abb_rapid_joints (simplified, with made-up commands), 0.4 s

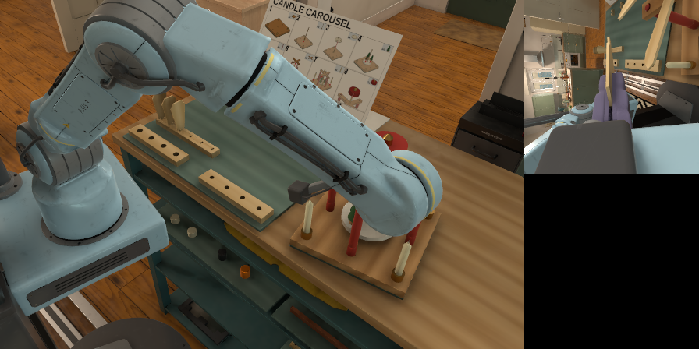R joints 78 41 25 89 1 115 -109, 395 -334 284, 37 85 -37, 32 -50 -80, 2. Torso joints 586. Base. Camera -30 -710 710, 45 61 -65, 81 -59 1
MoveAbsJ [78.1,41.4,25.4,89.4,0.6,114.8,-109.4], v10, fine, tool0;
g_MoveTo 1.6;
Set_torso [585.5];
Set_base [0.0,0.0,0.0];

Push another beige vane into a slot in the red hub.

MoveAbsJ [78.4,60.1,30.2,66.5,-5.8,129.6,-110.6], v300, fine, tool0;
g_MoveTo 0.0;
